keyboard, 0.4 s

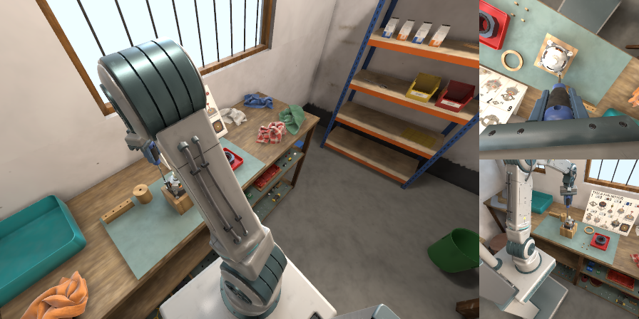R -296 485 474, 1 100 0, -19 0 -98, 31. Base. Camera 781, 0 73 68, 100 0 0

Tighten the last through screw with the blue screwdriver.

> s2 e44 x10
